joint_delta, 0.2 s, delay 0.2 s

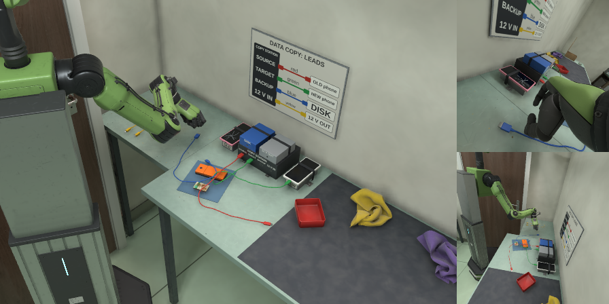R joints 4 39 87 -110 127, 357 -532 91, 8 -17 -98, -68 -73 7, 10, tips 17 30 106, 18 65 108, 7 44 75, -10 40 66. Torso joints 806. Base. Camera -1224 -252 1305, 74 -20 -65, -25 -97 1

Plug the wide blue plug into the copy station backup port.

R500503506494499499t500500500i500500500m500500500r500500500 T453 B500500500
